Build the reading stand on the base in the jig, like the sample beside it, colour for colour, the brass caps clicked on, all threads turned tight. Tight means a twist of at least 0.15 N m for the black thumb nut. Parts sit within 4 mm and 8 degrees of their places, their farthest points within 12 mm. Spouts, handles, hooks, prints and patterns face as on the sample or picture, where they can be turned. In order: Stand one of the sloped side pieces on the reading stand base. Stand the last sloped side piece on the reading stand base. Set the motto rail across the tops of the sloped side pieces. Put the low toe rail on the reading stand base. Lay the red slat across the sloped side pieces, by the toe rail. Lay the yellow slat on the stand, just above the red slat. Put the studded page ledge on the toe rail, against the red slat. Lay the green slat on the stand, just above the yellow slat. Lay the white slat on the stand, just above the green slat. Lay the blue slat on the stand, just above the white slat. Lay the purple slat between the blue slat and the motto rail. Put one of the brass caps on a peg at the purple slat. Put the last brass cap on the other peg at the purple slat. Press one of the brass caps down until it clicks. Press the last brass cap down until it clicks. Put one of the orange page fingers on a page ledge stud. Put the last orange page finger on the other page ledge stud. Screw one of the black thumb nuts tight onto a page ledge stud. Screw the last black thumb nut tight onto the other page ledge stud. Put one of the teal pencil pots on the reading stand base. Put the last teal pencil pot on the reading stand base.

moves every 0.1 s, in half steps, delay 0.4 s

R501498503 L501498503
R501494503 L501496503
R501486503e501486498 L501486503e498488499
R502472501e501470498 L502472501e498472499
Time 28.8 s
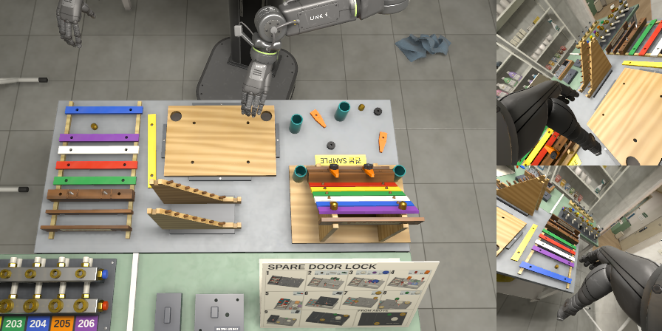C571 R391741430500600500470500405081t513490603i518589604m503590605r489590602l476588586e372709523 L504746384500600500531500595081t513510603i518411604m503410605r489410602l476412586e584698429

R502454501e501456498 L502454501e498458499
R501440503e501446496 L501440503e498448499
R501434503e501442496 L501436503e498444499
R501436503e501442498 L501438503e498444499
R501440503e501442498 L501442503e498446499
R501446503e501444498 L502446501e498448499
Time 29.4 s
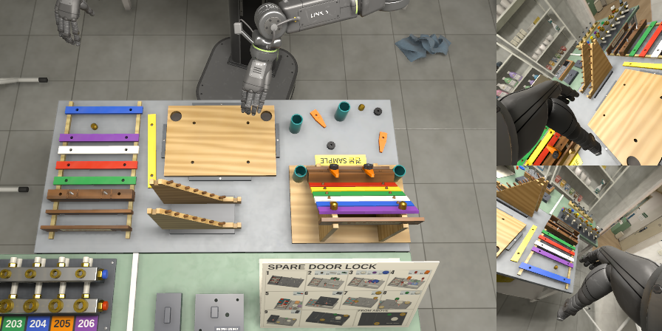C571 R391736430500600500470500405081t513490603i518589604m503590605r489590602l476588586e372704523 L504741384500600500530500595081t513510603i518411604m503410605r489410602l476412586e584692430

R501448503e501446498 L502448501e501448498
R502444501e499444497 L501442503e500446500
R502444501e499444497 L501444503e501446498
R501440503e501442498 L501440503e498442499
R501444503e501444498 L501446503e499444497
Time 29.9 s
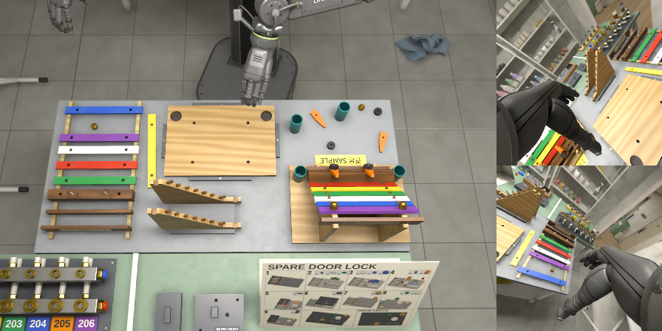C571 R391725430500600500470500405081t513490603i518589604m503590605r489590602l476588586e372695523 L504730384500600500530500595081t513510603i518411604m503410605r489410602l476412586e584684430

R503442503e501442498 L501442503e498442499
R503444503e501442498 L503444503e499444497
R501442503e501440498 L504440501e500442500
R501444503e501442498 L504444501e499444497
R501452503e499446497 L501454503e499446497
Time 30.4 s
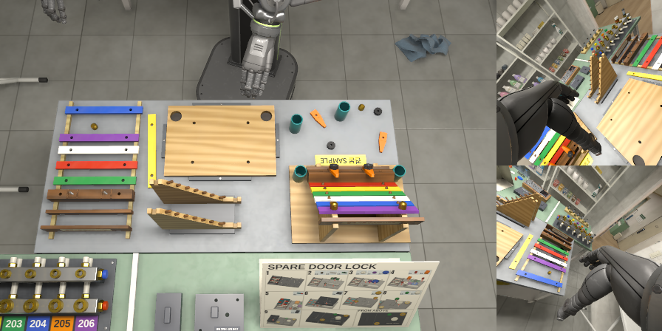C571 R391713430500600500470500405081t513490603i518589604m503590605r489590602l476588586e372682523 L504719384500600500530500595081t513510603i518411604m503410605r489410602l476412586e584671430

R502468501e499460497 L501468503e499460496
hold
hold
R501496503
hold
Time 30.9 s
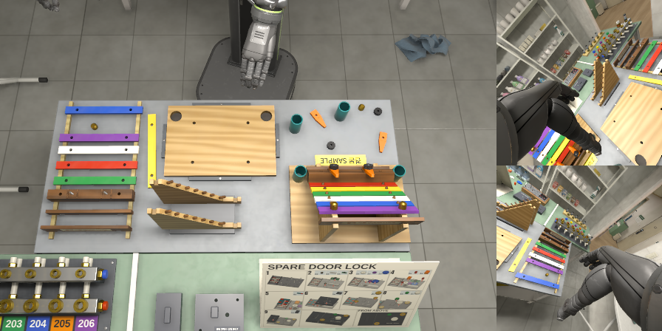C571 R391703430500600500470500405081t513490603i518589604m503590605r489590602l476588586e372672523 L504708384500600500530500595081t513510603i518411604m503410605r489410602l476412586e584660430

hold
R506498502
R513498500498502493500
R530502493498506480500
R552502487498510461500
R578502480497516442500e504488482
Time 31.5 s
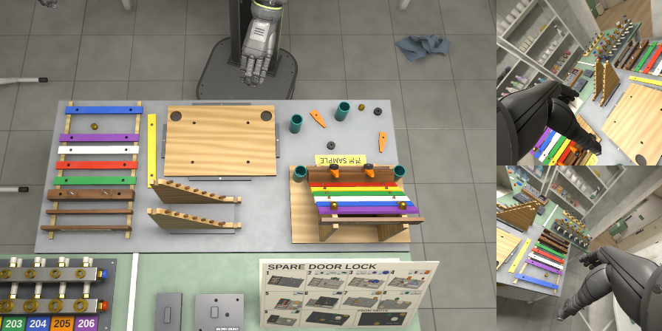C571 R391702430500600500470500405081t513490603i518589604m503590605r489590602l476588586e372671523 L504707384500600500531500595081t513510603i518411604m503410605r489410602l476412586e584659429

R602498476498524422500e507480479
R623490470502534402500e508476473
R639478464510546383500e508476467
R645460458520560364500e509480459
R644444449534572347500e509482452
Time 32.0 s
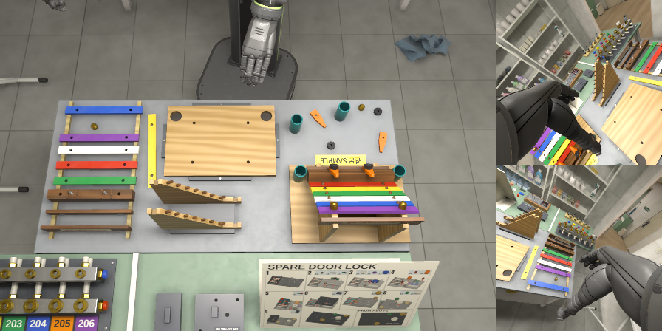C571 R400703428521598499465506407081t513490603i518589604m503590605r489590602l476588586e372669520 L504707384500600500530500595081t513510603i518411604m503410605r489410602l476412586e584659429

R631430437549584333500e511482447
R608424423564594323500e514482442
R578426407581602316500e518480436
R546438395595608312500
R515460385607610309500
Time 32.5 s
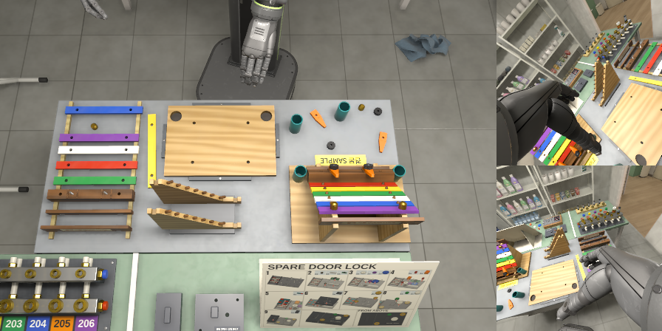C571 R426697421579560489456543421081t513490603i518589604m503590605r489590602l476588586e374666515 L504707384500600500530500595081t513510603i518411604m503410605r489410602l476412586e584659429

R493492384613612309500
R476526390617614308500
R470558402616614312500
R470586421613616315500e536496419
R474606442606616324500e541498418
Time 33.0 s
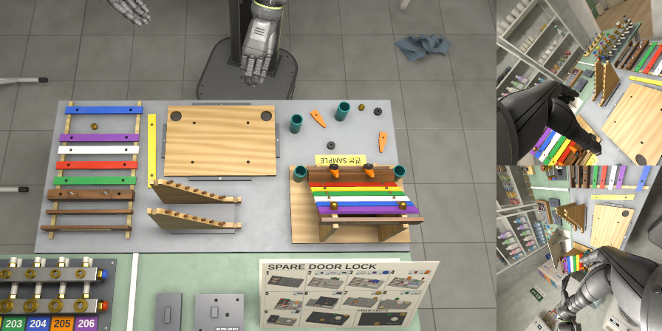C571 R441680398563470428527595485081t513490603i518589604m503590605r489590602l476588586e378661500 L504707384500600500530500595081t513510603i518411604m503410605r489410602l476412586e584659429

R484620464597618332500e542502421
R495626484589620344500e543504425
R504628501581622358500e542510427
R511624518571620374500e543512432
R516616530564618392500e540512439
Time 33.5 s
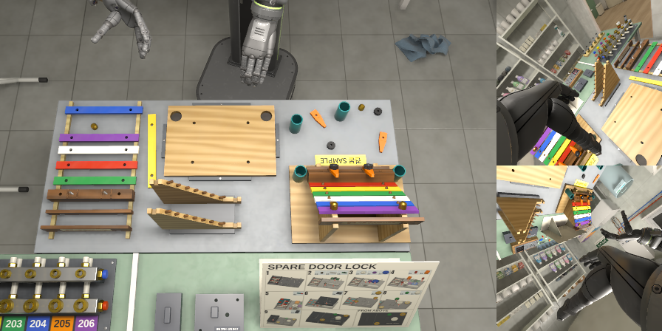C571 R434692380480513403596524484081t513490603i518589604m503590605r489590602l476588586e383660488 L504707384500600500530500595081t513510603i518411604m503410605r489410602l476412586e584659429

R520604538556612409500e538512447
R520590542549602425500e537514451
R522576543541590442500e532514458
R520562542533578456500e528512465
R516546536527562469500e524510472
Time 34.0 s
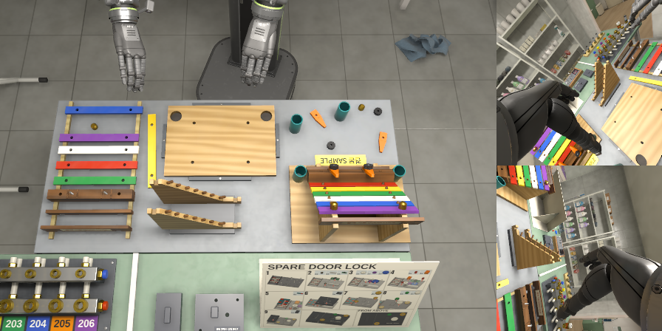C571 R434721382472589463539475411081t513490603i518589604m503590605r489590602l476588586e392662473 L505707384500600500530500595081t513510603i518411604m503410605r489410602l476412586e585659429

R512532529519546479500e517508480
R507520519512528487500e513504485
Re507502492
hold
R501500504500502500500
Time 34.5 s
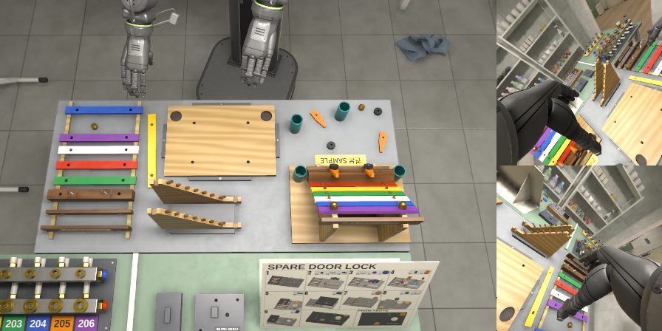C571 R438735390494600495482494402081t513490603i518589604m503590605r489590602l476588586e396664467 L505707384500600500530500595081t513510603i518411604m503410605r489410602l476412586e585659430

hold
hold
hold
R505492497t500504501i500496501m500496500r500496500l500497502
R510486488501500504500t500509501i500491501m500490500r500491500l500493504
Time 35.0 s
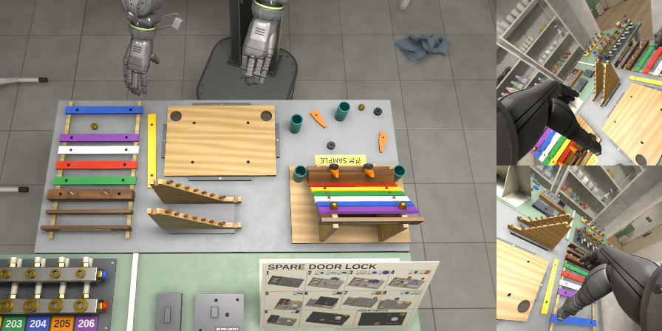C571 R439737392500600501470501405081t513490603i518589604m503590605r489590602l476588586e398664466 L505707384500600500530500595081t513510603i518411604m503410605r489410602l476412586e585659429

R522474478503500511500t500510501i500487501m500488500r500488500l500491504
R532462466506500521500t500513500i500488500m500488500r500488500l501490504
R544450455510500528500t500512500i500489500m500488500r500488500l501491502
R550444449510500535500t500511500i500489500m500488500r500488500l500491501
R550444449510500535500t500503500i500497500m500495500r500494500
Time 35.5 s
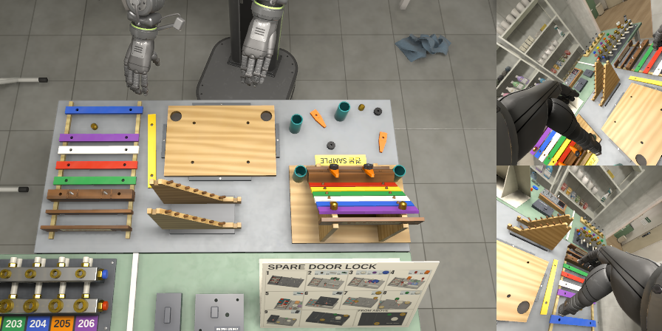C571 R440736390498600501470500405070t513498605i518579606m503581605r490581602l476581589e400664464 L504707384500600500530500595081t513510603i518411604m503410605r489410602l476412586e585659429

R548448454511500533500t500513499i500495500m500498500r500495500l500494500
R539454462508500528500t500501500i500497500m500498500r500498500l500497500
R532462470506500521500t500504500i500495500m500495500r500496500l500496500
R521472479t501510498i500493499m500496499
R512482487t502528492i500485497m500492498
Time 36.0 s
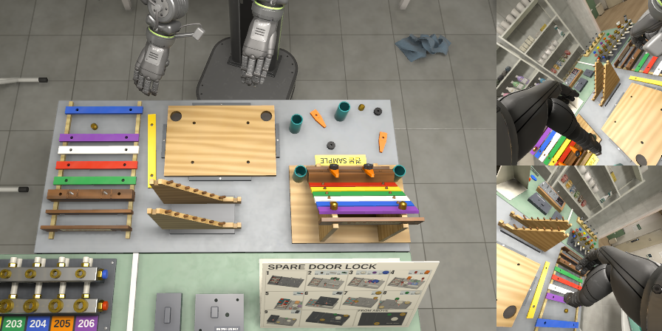C571 R448726381477597508469501405043t513512605i518567606m503567605r490567602l477568591e417660455 L505707384500600500530500595081t513510603i518411604m503410605r489410602l476412586e585659429

R506490494499500504500t500503500i500498500m500499500
Rt499490502i500506501
hold
Ri500504500
hold
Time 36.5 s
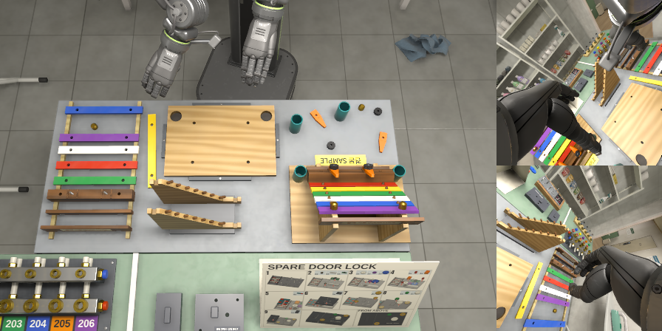C571 R453721376468594511469501405013t514531601i518554604m503560604r490563602l477565591e426660452 L505707384500600500530500595081t513510603i518411604m503410605r489410602l476412586e585659429

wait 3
R496498505 L496498505
R496498507
Re503496503
L498498506
hold
hold
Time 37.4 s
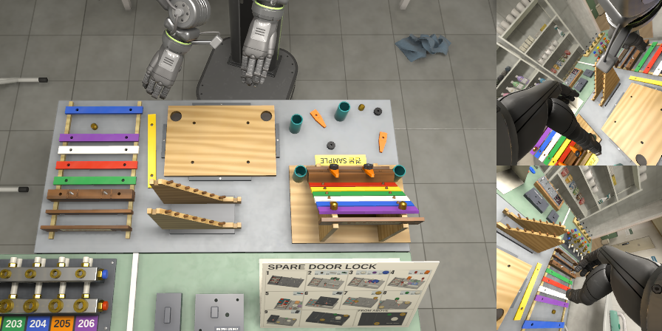C571 R453720376467594510469500405033t512517604i518562605m503562605r490563602l477564591e427660452 L505707384500600500530500595081t513510603i518411604m503410605r489410602l476412586e584659429

hold
hold
B502498502
B510493510
B520487521
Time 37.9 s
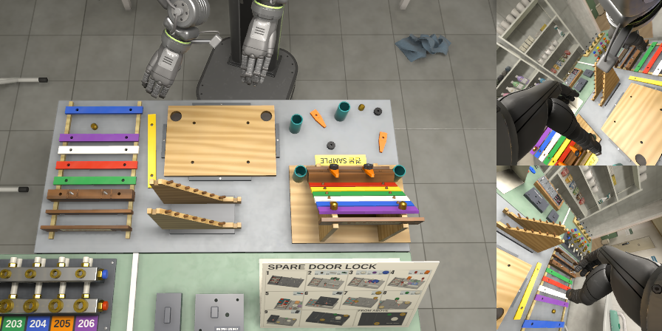C571 R453720376467594510469500405033t512517604i518562605m503562605r490563602l477564591e428659452 L505707384500600500530500595081t513510603i518411604m503410605r489410602l476412586e584659430

B531480531
B539474539
B546470545
B549469548
B550469549
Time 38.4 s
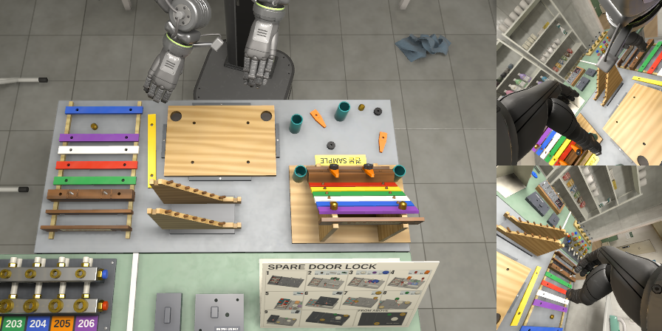C571 R454720371467594508473499404033t512517604i518562605m503562605r490563602l477564591e426659447 L506706381500600500526500596081t513510603i518411604m503410605r489410602l476412586e583659429

B548470548
B544472544
B537476537
B528482528
R499496508500500500500 B518488518
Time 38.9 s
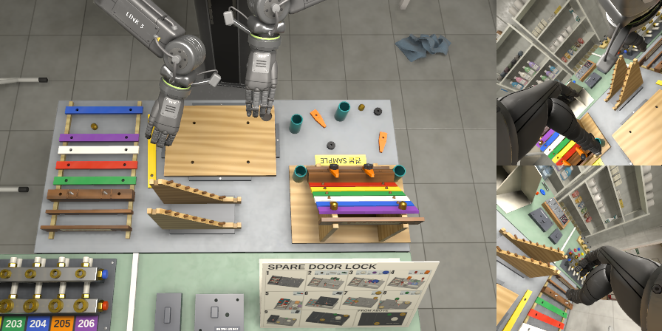C571 R458720341466594503492500400033t512517604i518562605m503562605r490563602l477564591e417659410 L507707361500600500508500600081t513510603i518411604m503410605r489410602l476412586e574659424

hold
hold
hold
hold
hold
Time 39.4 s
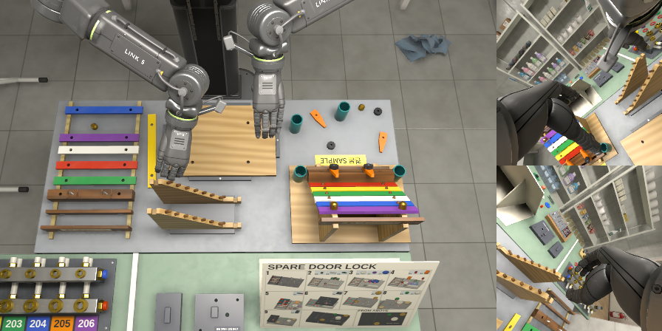C571 R462721327466594500501500400033t512517604i518562605m503562605r490563602l477564591e415659393 L509707351500600501499499600081t513510603i518411604m503410605r489410602l476412586e571659421

hold
hold
hold
hold
hold
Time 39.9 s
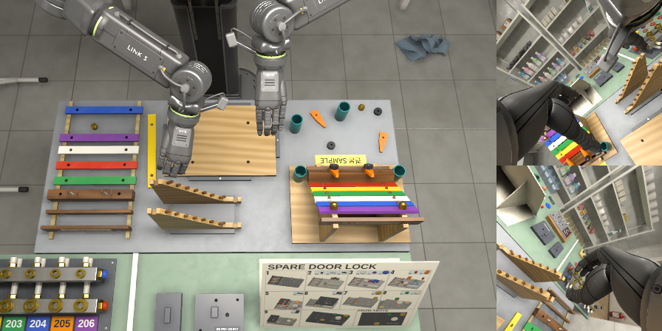C571 R463720328466594500501500400033t512517604i518562605m503562605r490563602l477564591e415659393 L510707352500600500499500600081t513510603i518411604m503410605r489410602l476412586e571659421

hold
hold
hold
R497506503e503510499 L497506503e499508497
R499518504e503524499 L499518504e499522497
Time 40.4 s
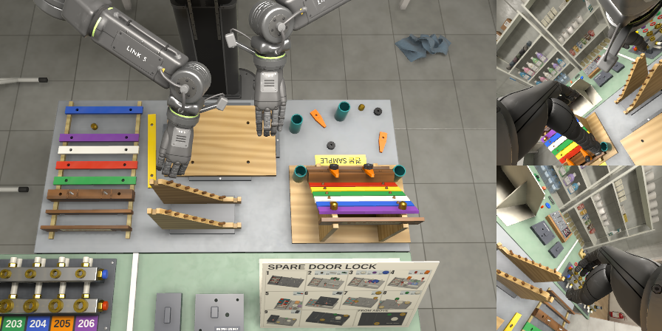C571 R463720329466594500501500400033t512517604i518562605m503562605r490563602l477564591e415659393 L510707352500600500499500600081t513510603i518411604m503410605r489410602l476412586e571659421

R499536504e503542499 L499536504e499538497
R497554503e501556496 L497554501e499552496
R497566501e501564496 L497566501e499560496
R497564501e501564496 L497564501e499562496
R497560501e503562499 L497560503e499560497
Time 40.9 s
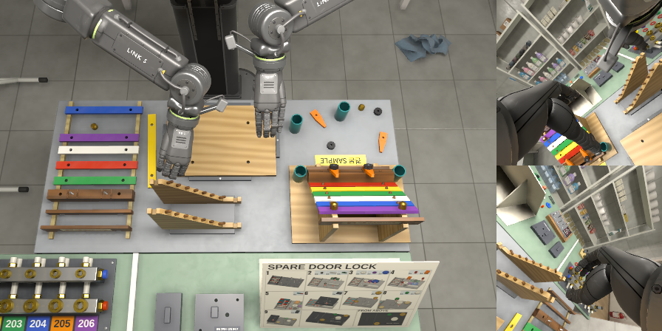C571 R463723328466594500501500400033t512517604i518562605m503562605r490563602l477564591e415662393 L510709352500600500499500600081t513510603i518411604m503410605r489410602l476412586e571661421

R497558503e503562499 L499558504e499560497
R497556503e503562499 L499556504e499558497
R497556503e501562498 L497556503e499558497
R497554503e501560498 L497554503e499558497
R497554503e503560499 L497554503e499556497
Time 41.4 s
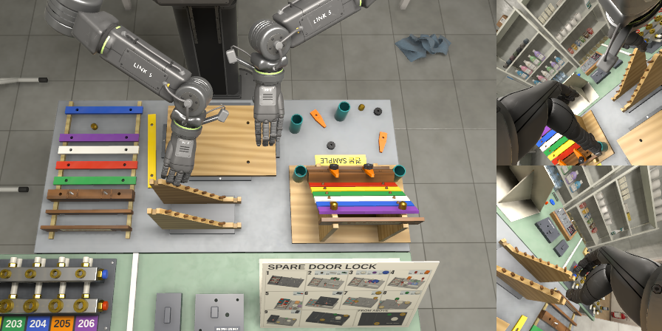C571 R463734328466594500501500400033t512517604i518562605m503562605r490563602l477564591e415671392 L510721352500600500499500600081t513510603i518411604m503410605r489410602l476412586e571671420

R497552503e503558499 L497552501e499556497
R497546503e502554501 L497544501e498552499
R497532501e502544501 L497530501e496542499
R497516501 L497516503
hold
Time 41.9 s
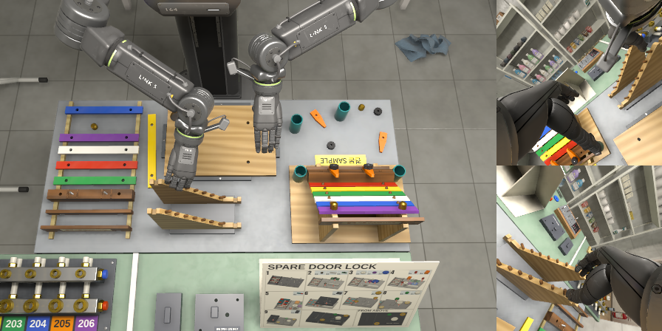C571 R463745328466594500501500400033t512517604i518562605m503562605r490563602l477564591e415682392 L510732352500600500499500600081t513510603i518411604m503410605r489410602l476412586e571682420

hold
R499500504
hold
hold
R499506502 L508504501
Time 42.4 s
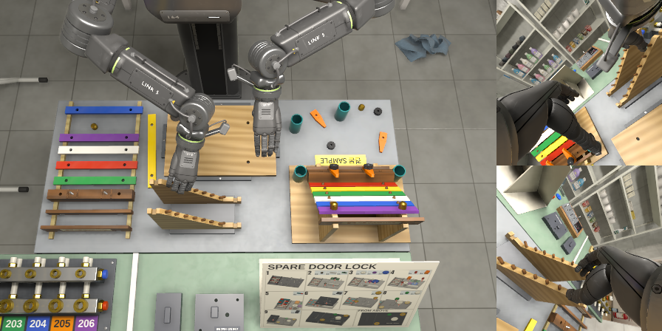C571 R463750328466594500501500400033t512517604i518562605m503562605r490563602l477564591e415689393 L510737352500600500499500600081t513510603i518411604m503410605r489410602l476412586e571689421

R502514501 L521508500500504500500
R506528500 L542520499498512499500
R509538499 L564530497496520499500
R506544500500498500500 L583540495494530500500
R502542501 L599546493492538499500
R496532501 L607548494492542498500e557568564
R493522502 L609550493492544498500e549564564
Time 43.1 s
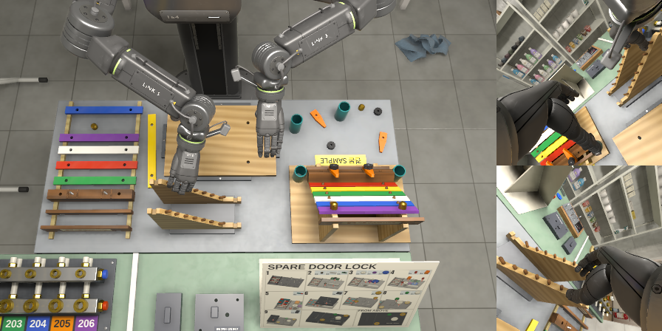C571 R463752328466594500501500400033t512517604i518562605m503562605r490563602l477564591e416690392 L512738352500600500501500600081t513510603i518411604m503410605r489410602l476412586e573691422

L609550493490546497500e539560556
L607550492490546497500e530552550
L603548493490542497500e523544541
L597544493491538495500e515538526
L582536494493530496500
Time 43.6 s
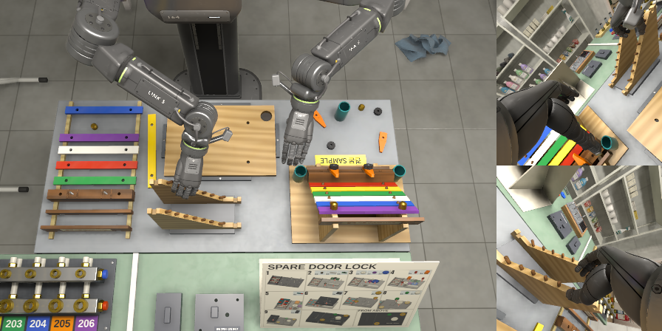C571 R464759328466594499502500400033t512517604i518562605m503562605r490563602l477564591e417694391 L531747350500600496525504597081t513510603i518411604m503410605r489410602l476412586e585704433

L566530496495522496500
L545520497
L528512498
hold
L504502501
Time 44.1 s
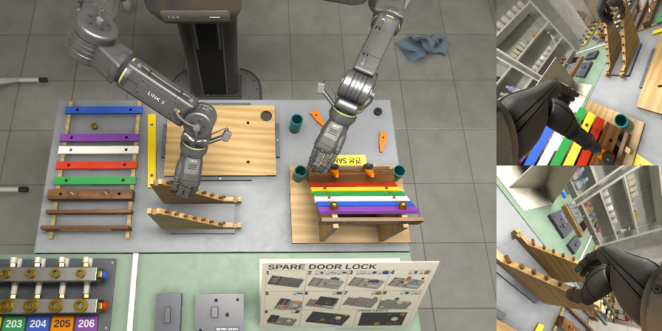C571 R464760328466594499502500400033t512517604i518562605m503562605r490563602l477564591e416695390 L551756348500600491550508586081t513510603i518411604m503410605r489410602l476412586e589713441

hold
hold
L499498504
hold
R497500501
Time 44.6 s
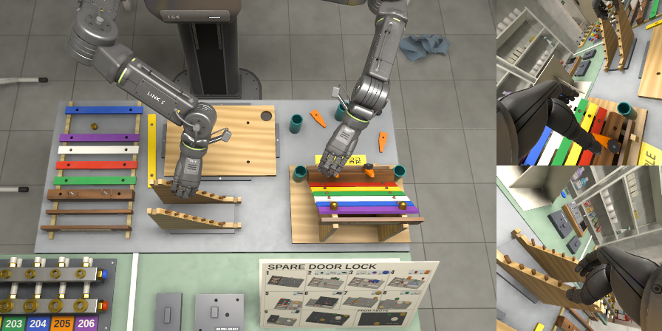C571 R464760328466594499502500400033t512517604i518562605m503562605r490563602l477564591e416694390 L557759348500599490555509583081t513510603i518411604m503410605r489410602l476412586e590715442

R497504501
R495510503
R491520503
R487530502
R483540501e497516495
R479548502
R479548502
R480544502
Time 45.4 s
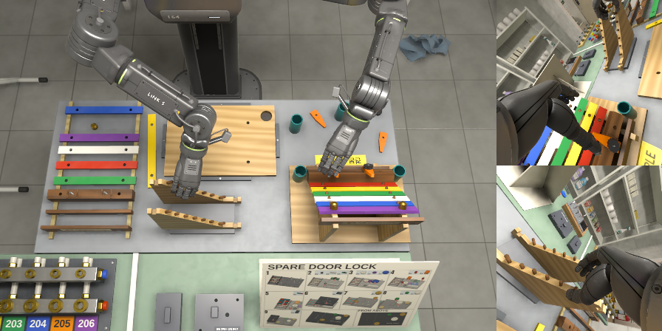C571 R463762328466594500502500400033t512517604i518562605m503562605r490563602l477564591e416695390 L557759348500599490555508583081t513510603i518411604m503410605r489410602l476412586e590715442

R485534501
R489524503
hold
R495506503
hold
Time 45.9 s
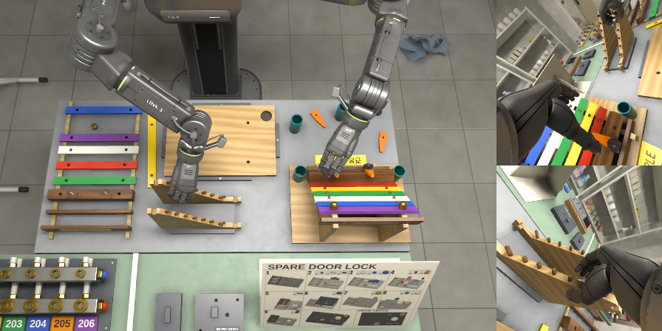C571 R460770327466594499502500400033t512517604i518562605m503562605r490563602l477564591e415698389 L557759348500599490555508583081t513510603i518411604m503410605r489410602l476412586e590715442

hold
hold
Rt501507500i500493500m500494500
Rt502514500i501492501m500491502
Rt501513500i501492501m500491501
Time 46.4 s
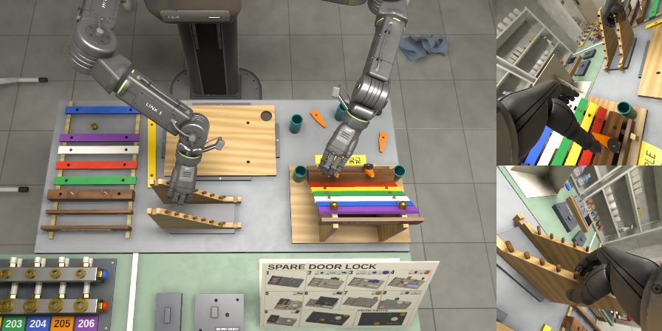C571 R459774328466594499502500400033t512517604i518562605m503562605r490563602l477564591e414700388 L557759348500599490555508583081t513510603i518411604m503410605r489410602l476412586e590715442

Ri500492500m500489499
Rt500503500i499491499
Rt500503500m500490498
Rt500506499i499490499m500488497
Rt500510497i499491498m501487495
Rt500515496i499488496m501487494
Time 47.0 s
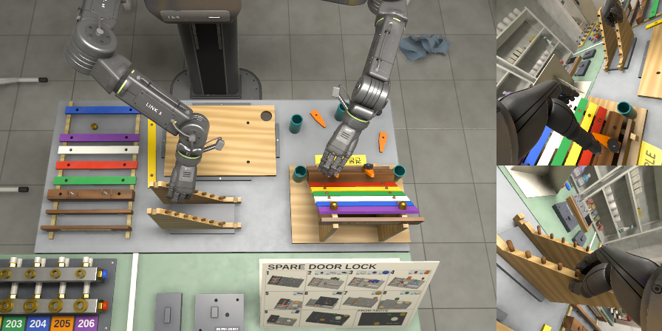C571 R459774328466594500502500400011t514528605i518552606m503551606r490563602l477564591e414700388 L557759348500599490555508583081t513510603i518411604m503410605r489410602l476412586e590715442

Rt501520493i499489495m501490493 L497498501
Rt501523492i500490496m501493495
hold
hold
R499494504
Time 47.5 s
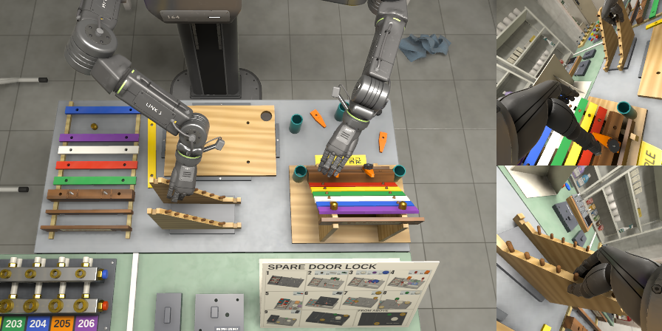C571 R459774328466594500502500400009t513524606i517545606m502545606r490563602l477564591e414700388 L557759348500599490555508583081t513510603i518411604m503410605r489410602l476412586e590715442

R499490504
R497476503
R499462504
R505446510499492497500
R515436519501482496500e483462514
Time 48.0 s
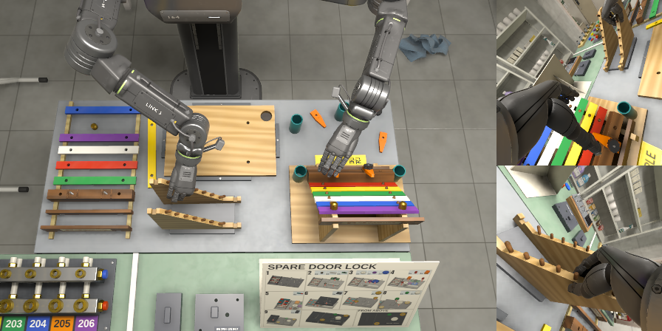C571 R459773328466594500502500400009t513526605i519546606m504547606r490563602l477564591e414700388 L557759348500599490555508583081t513510603i518411604m503410605r489410602l476412586e590715442

R526440529502472492500
R534452538504462493500e467476511
R539466542505456491500e461496502
R539476544504452493500
R541482544502452492500
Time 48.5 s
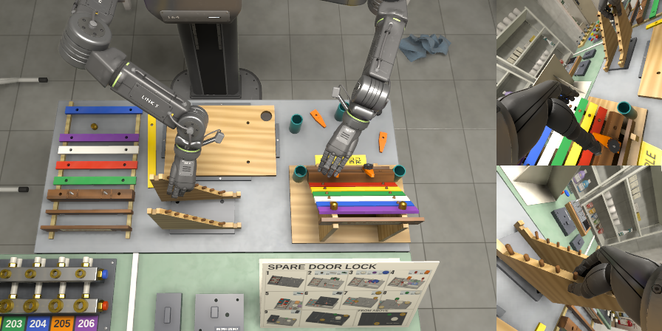C571 R460765329467594498507500400009t513526605i519546606m504547606r490563602l477564591e412696390 L557759348500599490555508583081t513510603i518411604m503410605r489410602l476412586e590715442

R541486544502450492500
R544488547502450492500
R544492547502450494500
R544494547500450494500
R542496545499450496500
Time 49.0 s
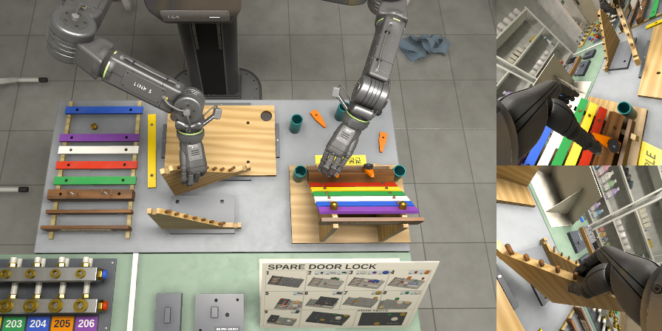C571 R468760337473596491536502407009t513526605i519546606m504547606r490563602l477564591e405693391 L557759348500599490555508583081t513510603i518411604m503410605r489410602l476412586e590715442

R542496547499450496500e492504499
R542498547499450497500e496504499
R544498547499450497500e501504498
R544500547497450497500e503508497
R544502546496450499500
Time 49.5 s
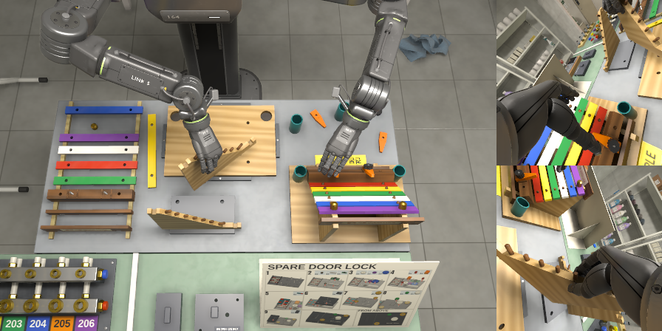C571 R478758346481597483568500427009t513526605i519546606m504547606r490563602l477564591e401694391 L557759348500599490555508583081t513510603i518411604m503410605r489410602l476412586e590715442

R542502547496450499500
R542504547496450501500
R544504547494450500500
R544506546493452502500
R542508545491452501500e523508495
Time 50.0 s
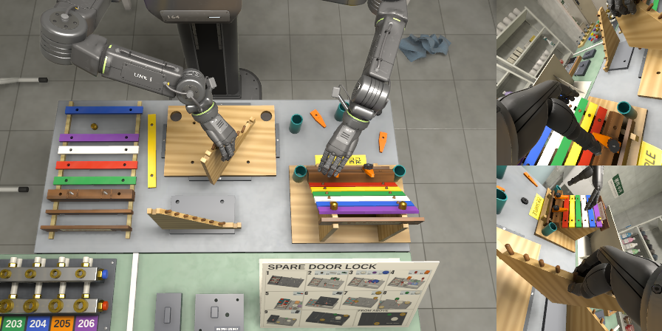C571 R488759354489596476588498453009t513526605i519546606m504547606r490563602l477564591e401695391 L557759348500599490555508583081t513510603i518411604m503410605r489410602l476412586e590715442

R542510545491454503500
R541512544492458504500
R537518541495466503500
R532524537495476503500
R523524526497486501500
